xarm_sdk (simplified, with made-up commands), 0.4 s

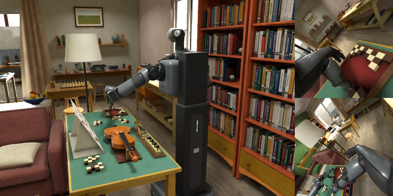R 518 -130 462, -11 94 -32, 95 0 -30, 96, tips 17 -13 122, 29 106 124, 6 107 125, -18 107 121. L 589 370 80, 18 5 -98, -91 39 -14, 80, tips 17 2 124, 28 -95 125, 6 -95 125, -13 -40 66. Camera -1361 962 661, 87 -43 -25, -45 -89 -2
right.set_servo_cartesian([518.1, -129.7, 461.6, -137.0, -63.7, 50.3])
right.set_gripper_position(850)
right.move_thumb(16.8, -12.7, 121.9)
right.move_index(29.1, 105.9, 123.5)
right.move_middle(5.6, 107.0, 124.6)
right.move_ring(-18.0, 106.8, 121.1)
left.set_servo_cartesian([589.3, 370.3, 79.9, -171.7, 6.8, -112.0])
left.set_gripper_position(712)
left.move_thumb(16.7, 2.2, 123.7)
left.move_index(28.0, -94.6, 124.6)
left.move_middle(5.6, -94.9, 124.6)
left.move_ring(-13.1, -40.2, 66.2)

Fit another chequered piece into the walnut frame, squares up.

right.set_servo_cartesian([518.4, -130.0, 461.4, -137.0, -63.7, 50.3])
left.set_servo_cartesian([523.9, 438.5, 83.7, -173.3, 13.8, -127.1])
left.set_gripper_position(708)
left.move_thumb(16.9, 2.2, 123.7)
left.move_index(27.7, -94.9, 124.5)
left.move_middle(5.6, -95.1, 124.6)
left.move_ring(-13.3, -39.9, 66.2)
